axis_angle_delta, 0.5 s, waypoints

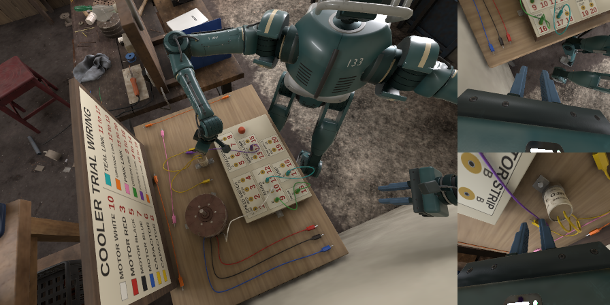R 423 -352 828, 3 -35 -94, 100 8 0, 20. L 419 263 980, 9 -51 -85, -98 -19 0, 25. Base. Camera 698 -46 1598, -35 -23 -91, -40 91 -8

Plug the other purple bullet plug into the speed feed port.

right position: 0.2 -1.0 -4.0; rotation: 0.02 -0.11 0.99 0.5
left position: 0.0 0.0 0.0
base: 0.0 0.0 0.0
